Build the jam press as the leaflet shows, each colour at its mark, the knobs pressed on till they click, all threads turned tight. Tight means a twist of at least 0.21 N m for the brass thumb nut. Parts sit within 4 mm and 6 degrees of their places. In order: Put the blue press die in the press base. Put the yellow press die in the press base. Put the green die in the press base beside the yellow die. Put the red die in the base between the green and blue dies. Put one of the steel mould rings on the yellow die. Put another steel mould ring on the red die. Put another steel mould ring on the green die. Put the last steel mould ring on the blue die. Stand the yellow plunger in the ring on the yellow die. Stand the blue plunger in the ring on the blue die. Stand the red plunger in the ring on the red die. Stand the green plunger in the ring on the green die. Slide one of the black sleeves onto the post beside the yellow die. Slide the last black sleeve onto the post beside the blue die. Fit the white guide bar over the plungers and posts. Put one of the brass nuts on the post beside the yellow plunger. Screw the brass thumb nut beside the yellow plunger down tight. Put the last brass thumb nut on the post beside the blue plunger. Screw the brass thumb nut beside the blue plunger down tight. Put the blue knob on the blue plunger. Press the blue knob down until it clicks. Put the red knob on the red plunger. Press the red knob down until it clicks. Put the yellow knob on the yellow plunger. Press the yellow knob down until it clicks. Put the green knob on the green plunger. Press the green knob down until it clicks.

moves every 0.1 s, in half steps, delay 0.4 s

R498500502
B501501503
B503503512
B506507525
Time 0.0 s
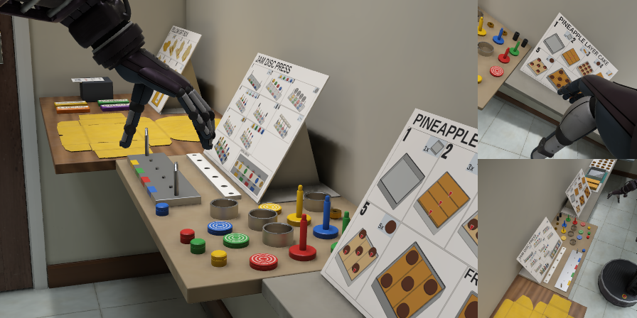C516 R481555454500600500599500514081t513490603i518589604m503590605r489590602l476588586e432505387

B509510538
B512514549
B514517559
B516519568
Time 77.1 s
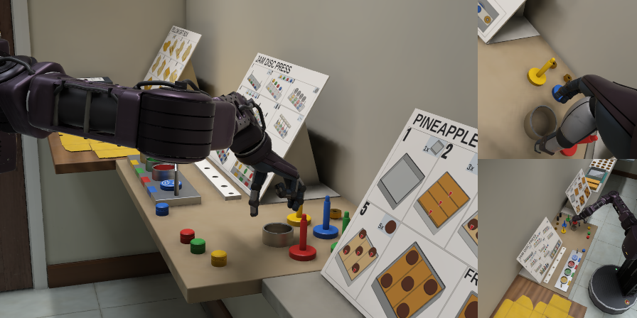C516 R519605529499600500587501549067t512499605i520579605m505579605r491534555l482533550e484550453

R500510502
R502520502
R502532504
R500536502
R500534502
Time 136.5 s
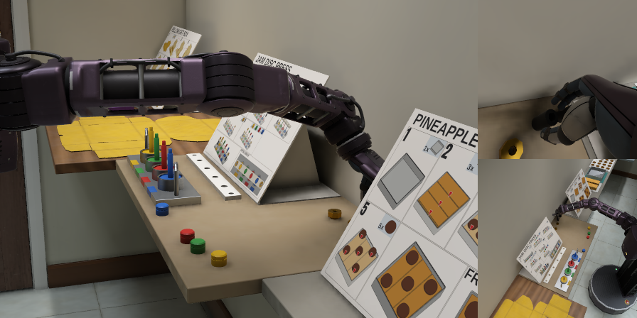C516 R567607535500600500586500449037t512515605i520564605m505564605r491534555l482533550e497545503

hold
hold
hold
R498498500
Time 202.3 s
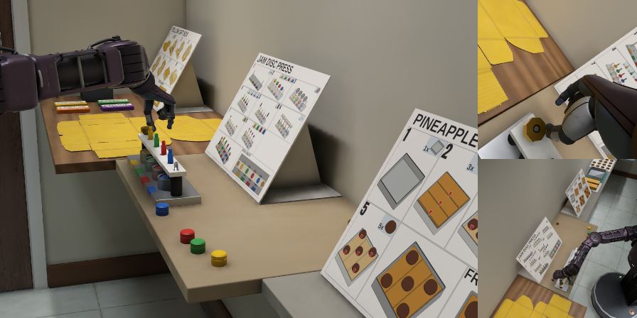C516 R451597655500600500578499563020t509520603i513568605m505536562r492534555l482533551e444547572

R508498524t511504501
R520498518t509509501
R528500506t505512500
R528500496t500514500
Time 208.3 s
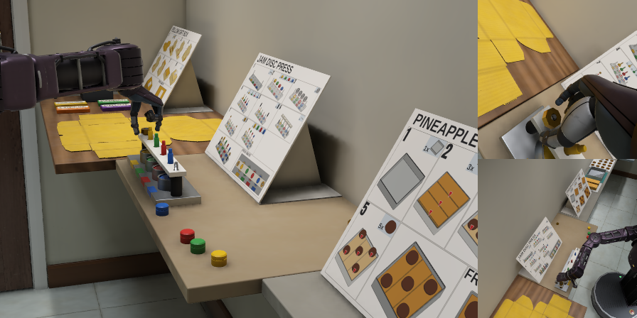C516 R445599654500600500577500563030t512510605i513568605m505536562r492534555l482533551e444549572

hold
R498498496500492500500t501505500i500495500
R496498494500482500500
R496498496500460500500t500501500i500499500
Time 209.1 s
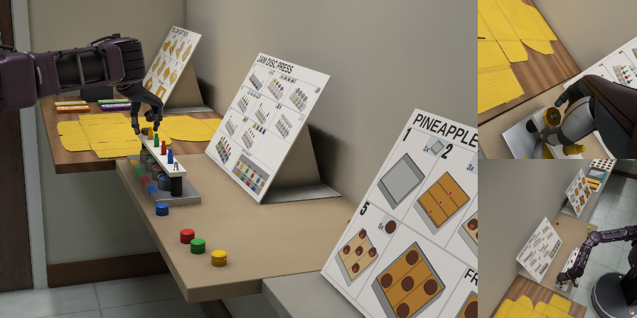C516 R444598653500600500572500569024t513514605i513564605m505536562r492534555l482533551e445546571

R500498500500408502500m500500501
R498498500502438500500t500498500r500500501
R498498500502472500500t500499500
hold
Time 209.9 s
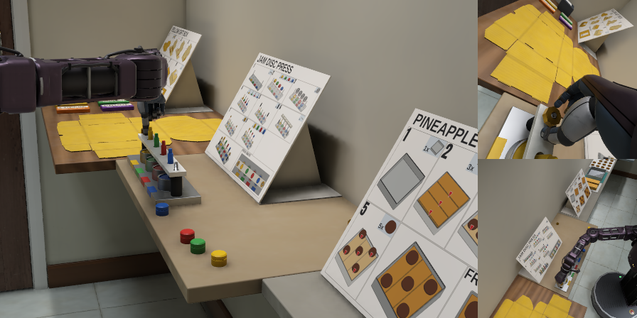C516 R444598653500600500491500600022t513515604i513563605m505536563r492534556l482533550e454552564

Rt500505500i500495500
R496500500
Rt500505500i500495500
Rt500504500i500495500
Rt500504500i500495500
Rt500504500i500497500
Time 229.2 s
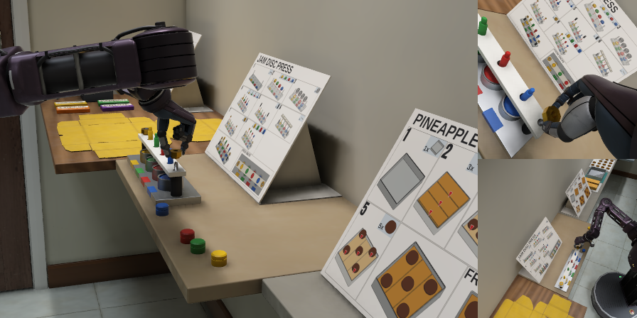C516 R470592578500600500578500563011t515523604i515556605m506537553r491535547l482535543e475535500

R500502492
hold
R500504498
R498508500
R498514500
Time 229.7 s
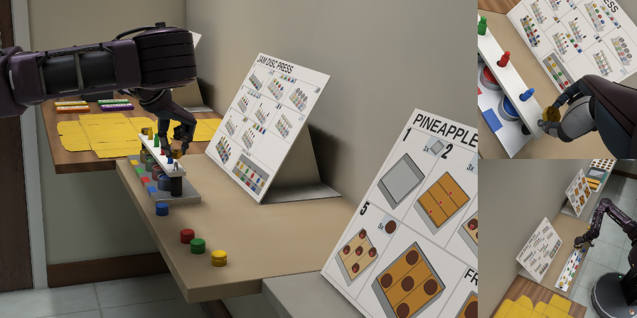C516 R471593578500600500578500563011t515523604i515556605m506537553r491535547l482535543e475536500

R498516500
R498514500
R498512500
R498510500
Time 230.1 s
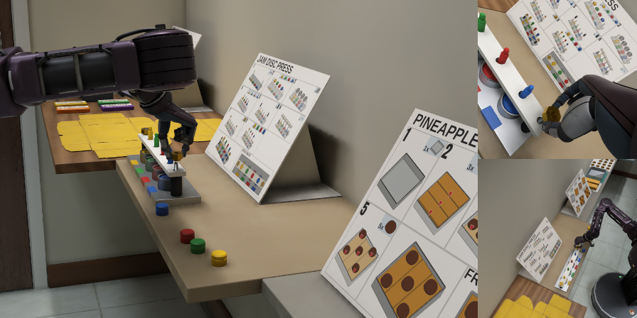C516 R471594577500600500578500563011t515523604i515556605m506537553r491535547l482535543e475536499

hold
hold
hold
Rt500513496i500486495r500501500
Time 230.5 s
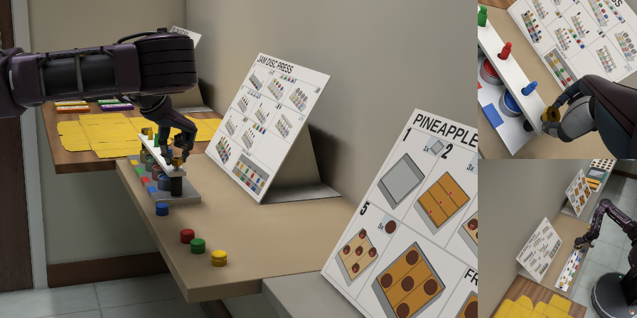C516 R471596577500600500578500563011t515523604i515556605m506537553r491535547l482535543e475538500

Rt500505499i500495499r500501500
Rt500499500i500501500r500499500
R498500500t500497500i501503500r500499500
Rt500496500i501505500
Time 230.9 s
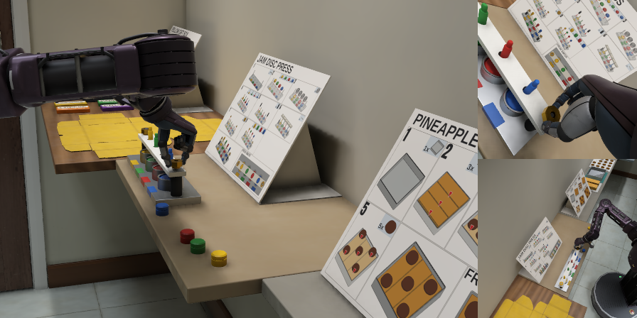C516 R471597577500600500578500563011t515523604i515556605m506537553r491535547l482535543e475538500

Rt499488500i500513500m500499504r500500503l500499503
Rt498490500i498510500m500500505r500499503l501498504
Ri498506500m500500505r500499506l501497504
Rm500500505l500499503
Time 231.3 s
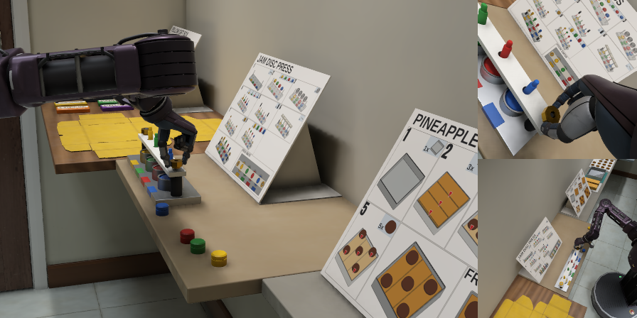C516 R471597577500600500578500563015t515520604i515558605m506537553r491535547l482535543e475538500

Rt499500500m500500504r500500502l500500503
R500498504t499500500r500500502
R508498524
R514498542m500500501r500500502
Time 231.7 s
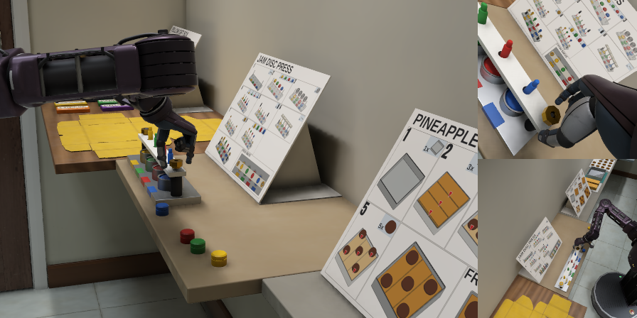C516 R471597577500600500578500563030t514510604i513569605m506537558r491534552l482533547e475538500

R516500544l500500501
R514500532
R520500520t501507500
R526500512t499510500
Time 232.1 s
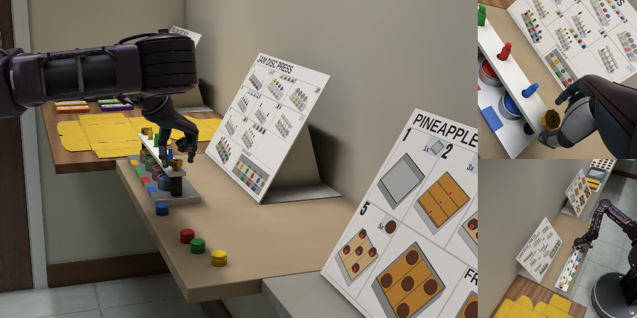C516 R472597580500600500578500563031t513510604i513569605m506537562r491534554l482533549e475538501

R530500500t497511500
R528500488t494511500
R520500476t491509500
R508500470t489504500
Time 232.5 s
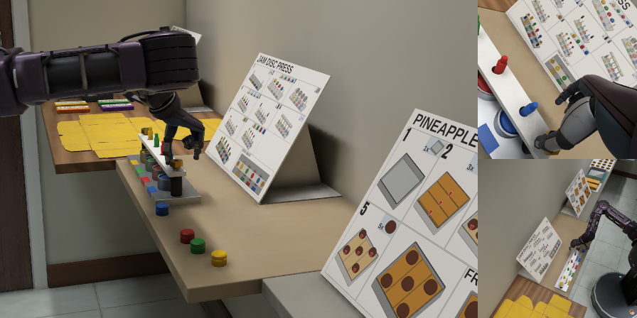C516 R475597585500600499578500563038t516503604i513569605m506537562r491534555l482533550e476538507

R494500470t491499500e498500468
R482500474t494495500e498498476
R476500484t498493500e498496488
R472500496t500492500
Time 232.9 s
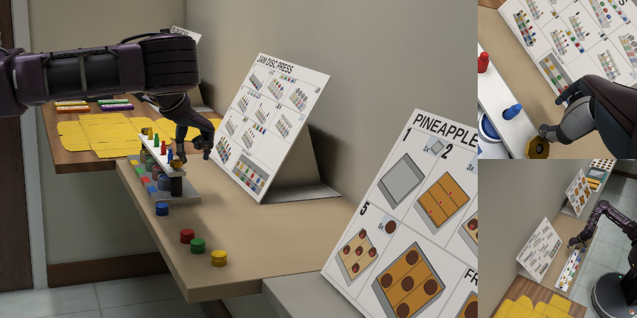C516 R480597584500600500578500562022t515518604i513569605m506537562r491534555l482533550e476538504

R474500508t503492501
R476498518t505494501
R482498524t508495501
R488498528t511499501
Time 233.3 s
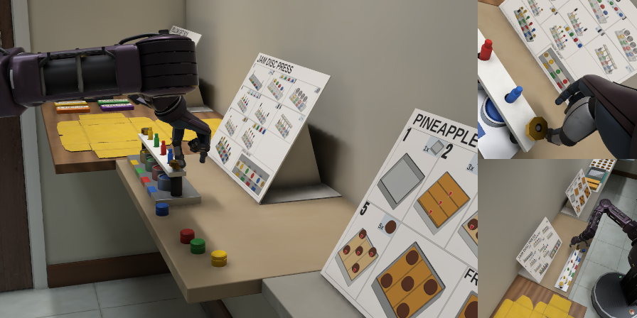C516 R477598579500600500578500563025t506515604i513569605m506537562r491534555l482533550e475538500

R502498528t512503501
R514500524t510507500
R526500516t506510500
R530500506t502511500
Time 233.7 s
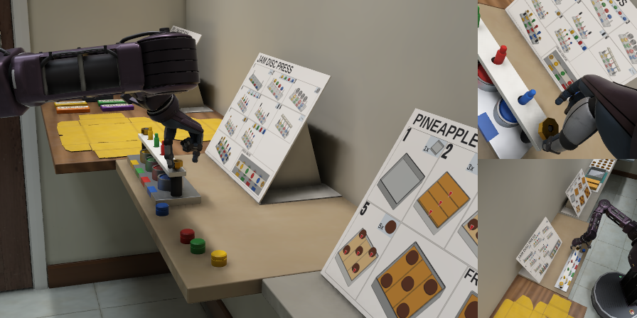C516 R474598581500600499578500563037t505503604i513569605m506537562r491534555l482533550e475538503

R528498492t498511500
R520500482t496509500
R510500474
R500500470t493500500
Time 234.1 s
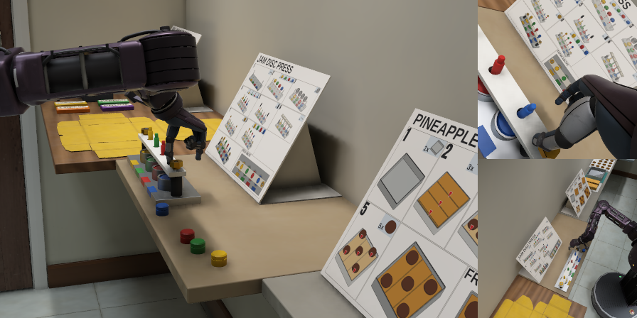C516 R476598586500600499578500563036t520505604i513569605m506537562r491534555l482533550e475538507

R488500472t491495501
R480502478t489490501
R472502488t490486501
R468502500t494482501
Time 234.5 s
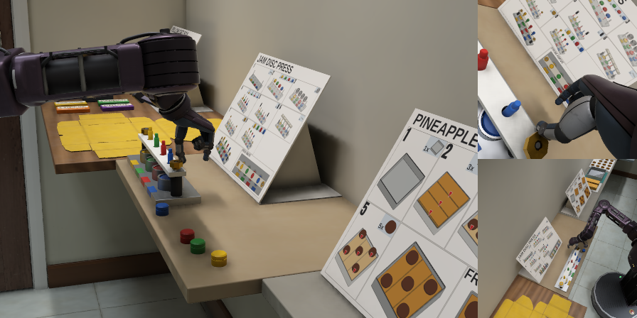C516 R479597583500600500578500563021t522520603i513569605m506537562r491534555l482533550e475538504

R470502512t499482501
R476500522t504485501e502490524
R486498528t508491501
R498498528t510497501
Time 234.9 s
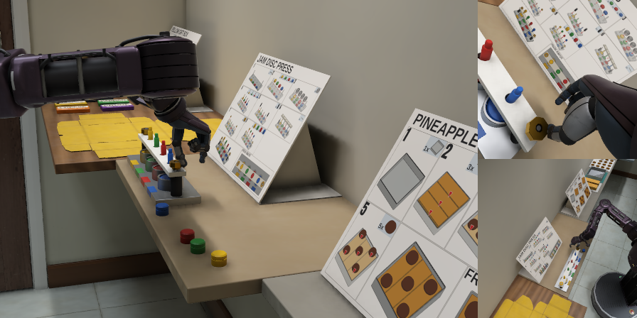C516 R477598579500600500578500562021t507520603i513569605m506537562r491534555l482533550e475539500

R512500524t509503501
R522500516t506506500
R526500506t504510500
R528500496t499512500
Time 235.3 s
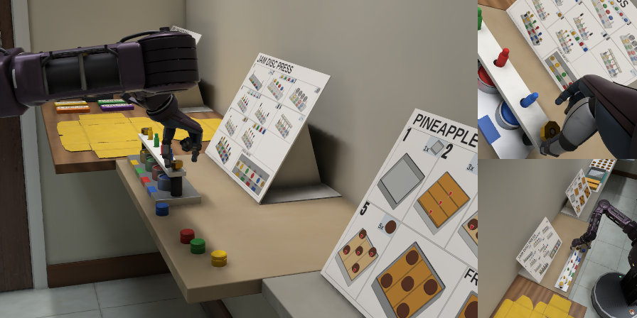C516 R473598583500600500578500563041t508500604i513569605m506537562r491534555l482533550e475538504

R524500484t496512500
R516500476t494511501
R506500470t490508501
R494502468t488501501
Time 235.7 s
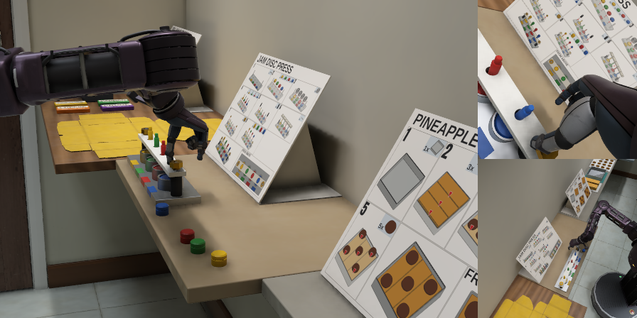C516 R477598586500600500578500563039t521501604i513569605m506537562r491534555l482533550e475538507

R482502474t486495500
R474502482t487490500
R468502496t491486501
R470502506t497485501
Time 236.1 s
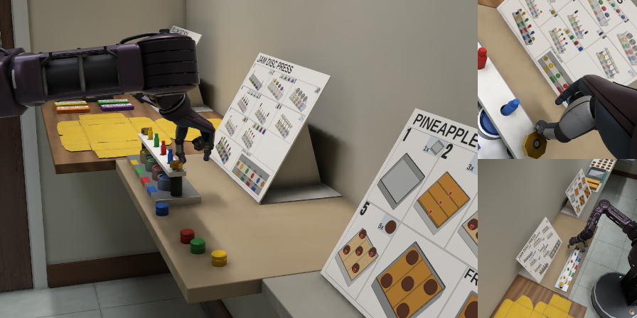C516 R480597582500600500578500562020t522520604i513569605m506537562r491534555l482533550e475538503

R478502510t501486501
Rt505490501
Rt508494501
Rt510499501
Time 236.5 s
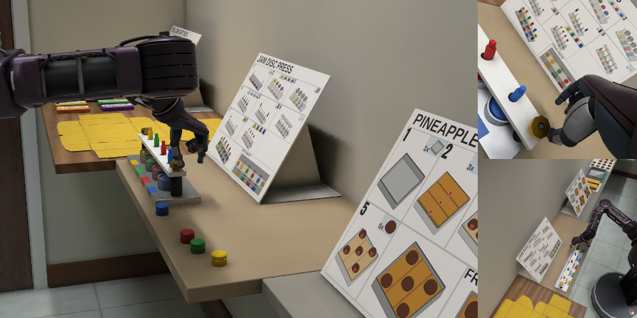C516 R476598579500600500578500562024t503516603i513569605m506537562r491534555l482533550e475539500

Rt508501500
Rt506503500
R496498508t504505500
R492500516t503506500
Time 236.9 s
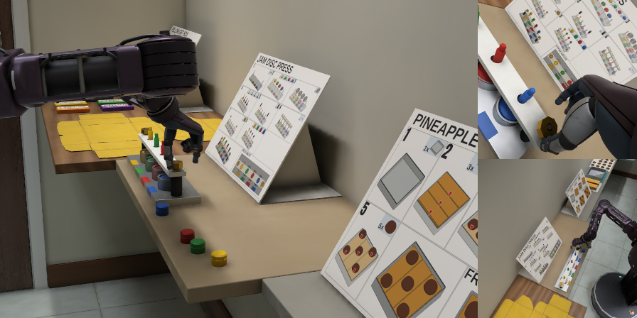C516 R474598580500600500578500563037t508503604i513569605m506537562r491534555l482533550e475539502

R494500524t503507500e500488526
R502500526t503509500e500490524
R514498522t503510500
R522500516t501511500
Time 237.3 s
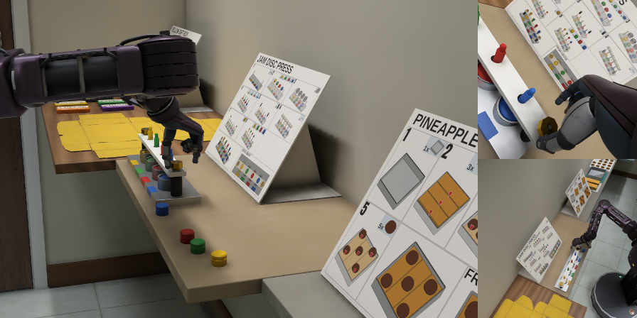C516 R474598581500600500578500563037t512503604i513569605m506537562r491534555l482533550e475539502

R528500504t499510500
R526500494t496509500
R522500484t494506500
R514500476t492502500
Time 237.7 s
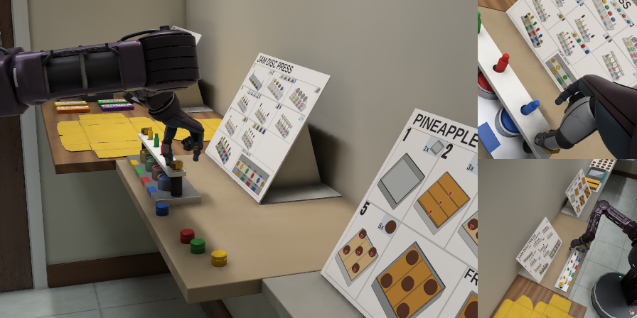C516 R474598585500600500578500563034t517506604i513569605m506537562r491534555l482533550e475537507

R502500472t492498500
R490500472t494495500
R482500480t497493500
R476500486t499490501
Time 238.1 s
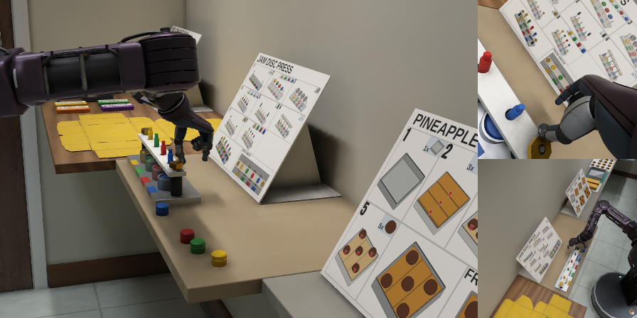C516 R479598584500600500578500563022t517518604i513569605m506537562r491534555l482533550e475538505

R474500496t501489501
R472500506t503489501
R476500516t506491501
R478500524t508494500
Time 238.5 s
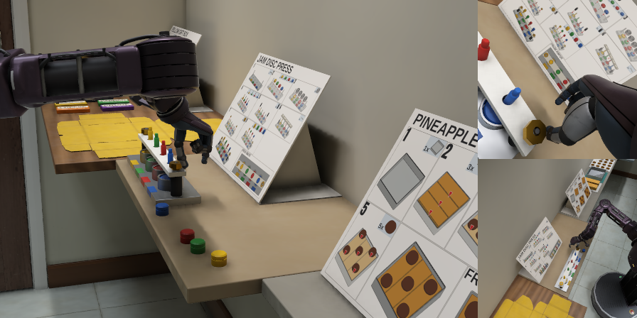C516 R478598580500600500578500563022t508518604i513569605m506537562r491534555l482533550e475539500

R488500526t509498500
R498500526t509503500
R512498522t506506501
R520498516t503507500e500496508
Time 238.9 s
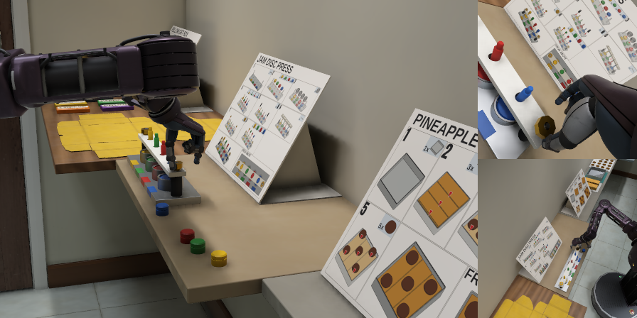C516 R474598580500600500578500563036t507505604i513569605m506537562r491534555l482533550e475539502

R524498508t500508500e500496498
R526500498t497508500e500498488
R522500488t495507500e500502478
R516500478t493506500e498500476
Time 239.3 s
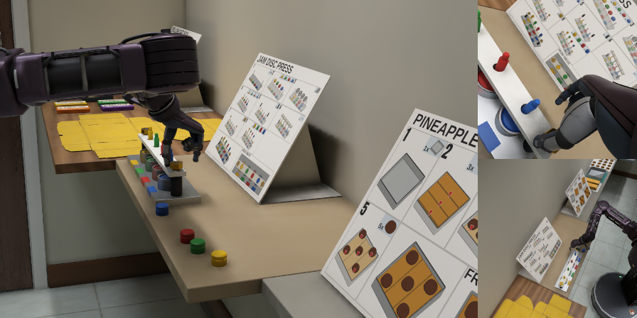C516 R474598585500600500578500563037t517504604i513569605m506537562r491534555l482533550e476538506

R506502472t492502500
R494502470t490498500
R484502474t489494500
R476502480t491490501
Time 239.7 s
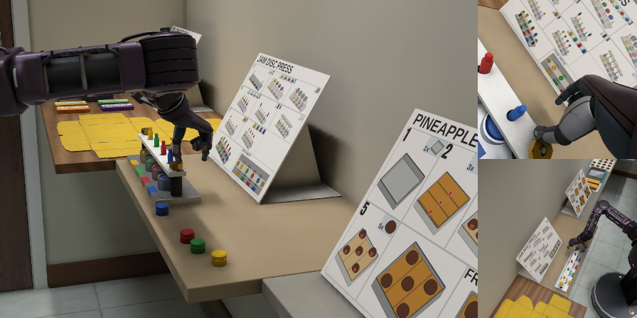C516 R479598585500600500578500563027t521513604i513569605m506537562r491534555l482533550e476538506

R472502492t495487501
R470500502t499487501
R474500512t502489500
R478500520t506492500
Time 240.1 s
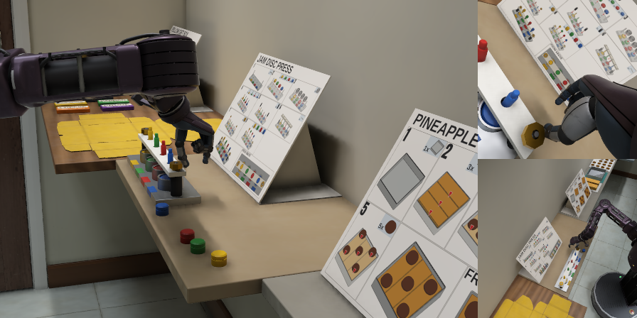C516 R479598580500600500578500562020t510520603i513569605m506537562r491534555l482533550e475538501

R486500524t508496501
R492500526t510500501
R492498524t511505501
R488498520t511509501
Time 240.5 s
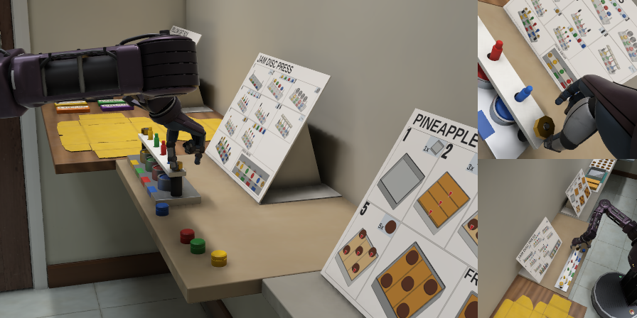C516 R475599580500600500578500563034t503506604i513569605m506537562r491534555l482533550e475538502

R486500502t506509501
R484500480t500505500
R488498464t497503500
R494498460t496501500
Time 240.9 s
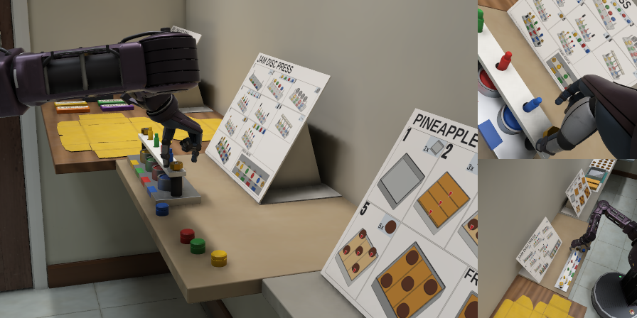C516 R473598585500600500578500563038t513503604i513569605m506537562r491534555l482533550e476538507

R498500472
R498500486
R498500498
hold
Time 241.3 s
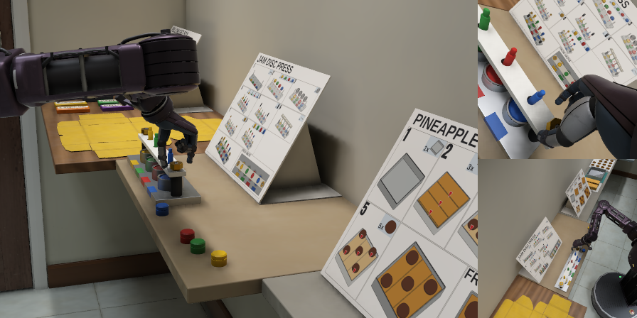C516 R471598581500600500578500563031t514510605i513569605m506537562r491534555l482533550e476538505

hold
R496498500500492500500t500505500i500495500
R496498498500482500500
R496498498500460500500e494496466
R498500498500440500500t500505499i500495499
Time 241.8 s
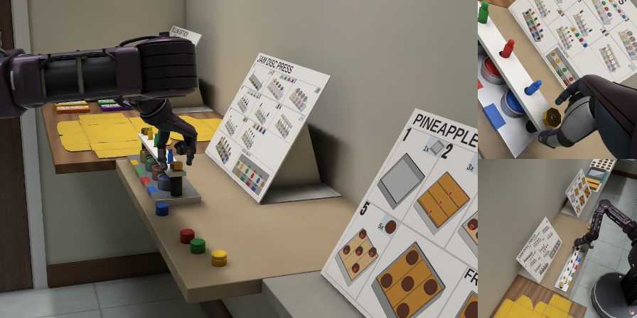C516 R471599578500600500578500563031t513510605i513569605m506537562r491534555l482533550e475539501

R498500500500418502500t500500499i500499500
R498500498500404502500t499500500
R498498500500400500500t500499500
R500498500502404500500
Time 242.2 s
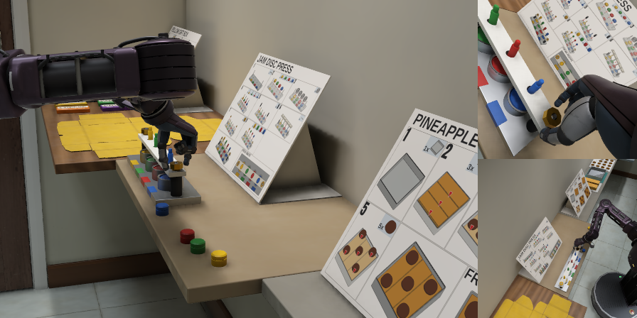C516 R471599578500600499570500572024t513514605i513564605m506537562r491534555l482533550e475539498

R500498502502406500500
R500498502502404500500
R498498502500398500500
R496498502500390502500
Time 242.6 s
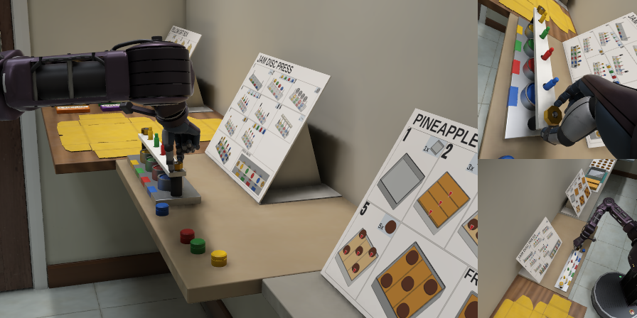C516 R470599577500600499518501598023t512515604i513563605m506537562r491534555l482533550e473540490

R496500502500386502500
R496500502502416502500e507510562
R496498502502458500500
hold
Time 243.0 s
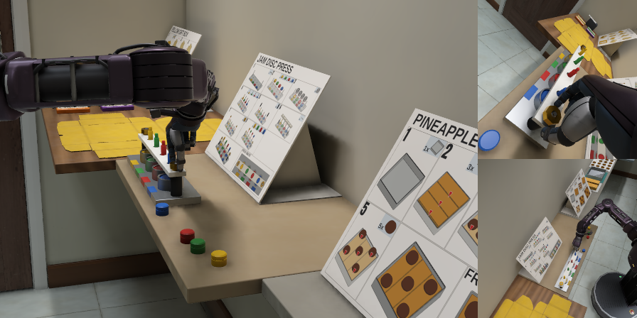C516 R471599577501600499456501590022t513515604i513563605m506537562r491534555l482533550e475542494

hold
hold
R498500500498500500500t500505500i500495500
hold
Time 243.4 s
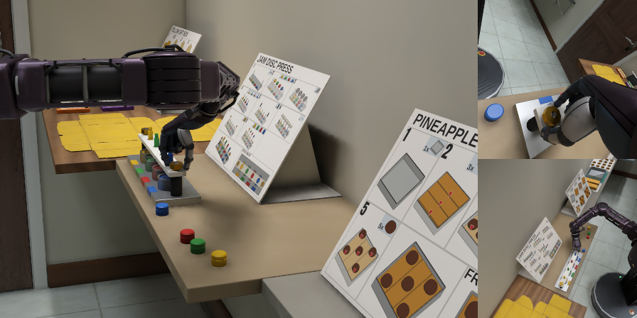C516 R471599578499600500416499554022t513515604i513563605m506537562r491534555l482533550e476544505

R498500498i500495500
Rt500503500i500495500
Rt500503500i500495500
Ri499500500
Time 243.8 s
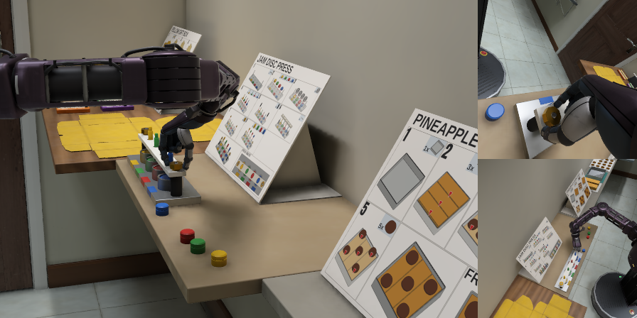C516 R471598578500600500415500553019t513518604i513561605m506537562r491534555l482533550e476544505

Rt500503500
Rt501510498i502486496m500500499r500500499l501500499
Rt502523492i505472489m500500497r500500498l501500498
Rt504534484i507463480r500500497
R498498500500502498500m500500497l500500498
R498498500500510498500t504534483i508464480m500500497r500500498l500500498
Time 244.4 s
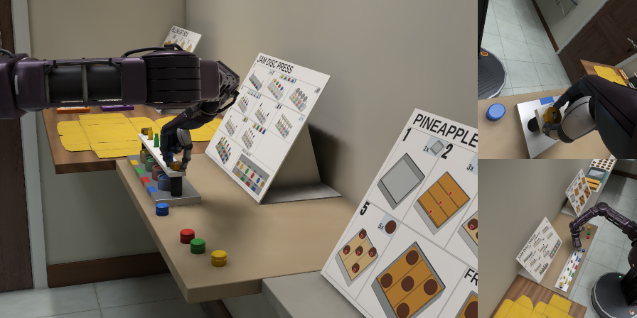C516 R471599577500600500415500553013t513522604i512558606m506537562r491534555l482533550e476544505

R498498500500522500500r500500498
R498498500500540500500m500500497r500500498l501501498
R498498500500560500500
R500498500500578498500m500500498r500500498l500500498e491484442
R500498500500588498500m500500498r500500498l500500498
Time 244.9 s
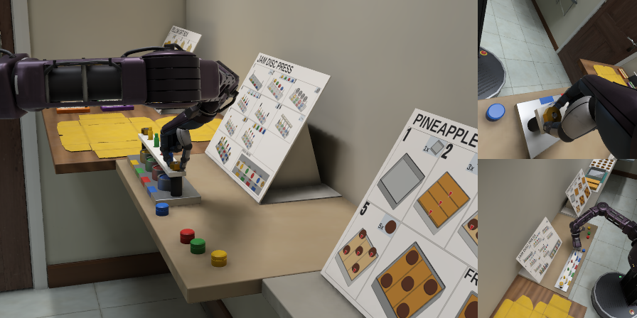C516 R470599578500600500417500555010t513524604i513556605m506537558r492534552l482533547e476544504

R500500500500594498500
R500500500502596500500
R500500500502594500500t510533483m500501499r500501499l500501499
R502498500500592500500e498500494
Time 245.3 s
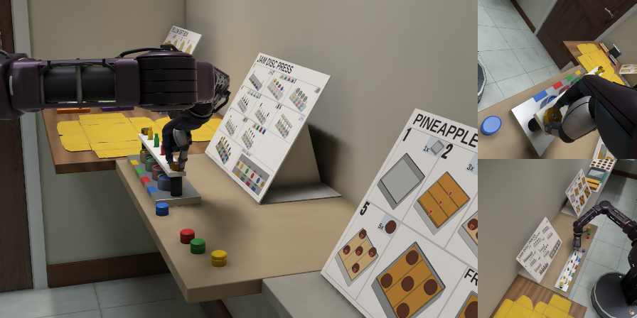C516 R470599577500600499441501581010t510524604i513556605m506537555r492534550l482534545e475543497

R504498500500598498500t515533484i506464481r500501499
R504498500500602498500
R504496500502588498500t517533484r500501499
R504498498500564498500t519534483
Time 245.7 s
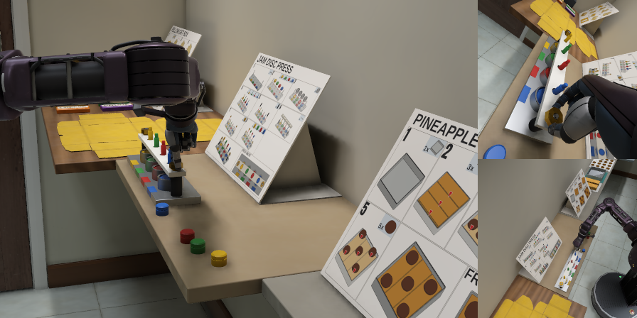C516 R470599577500600499498501600009t505525603i514555605m506537554r492534548l482534544e473540490

R498500498500486500500t522534483r500501499
Rt524535482
hold
Rt523535481i505466481
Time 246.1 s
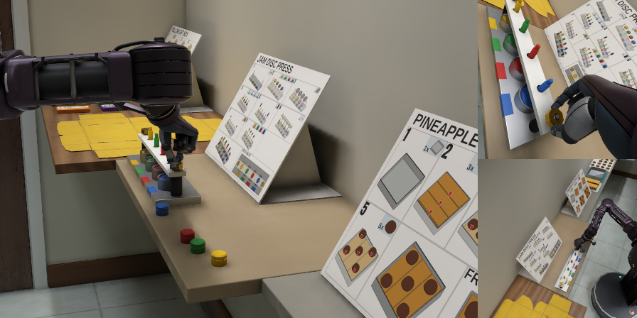C516 R470599578499600500556500583008t501525602i516553605m506538553r492535547l482535543e474541494

hold
hold
R500500498498508500500
R498500498498512500500
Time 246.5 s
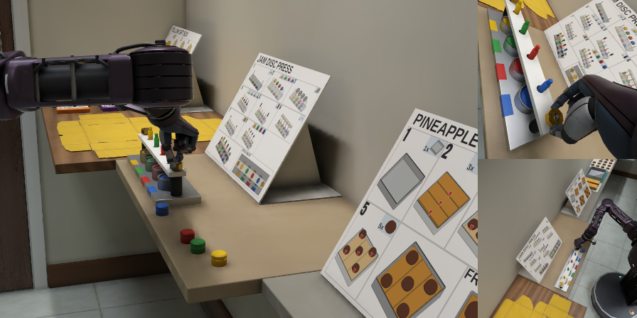C516 R470599578498600501550500587009t503524603i515554605m506538553r492536547l482535543e474541492

R498500498498514498500
R498500498498514498500
hold
hold
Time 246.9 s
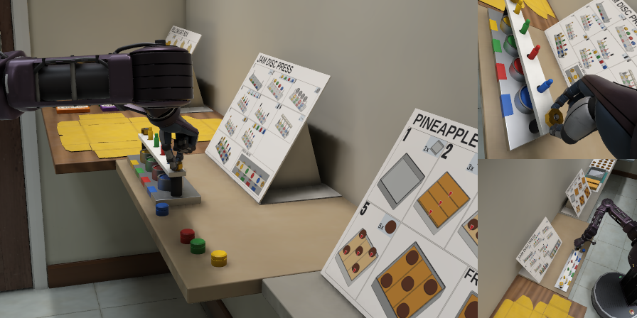C516 R470599578498600501551500586009t503524603i515554605m506538553r492536547l482535543e474541493

Rt521536482i505467481
R498498498t512518495i501483493
Rt500499500i500501500
R498496498t501497500i500502500
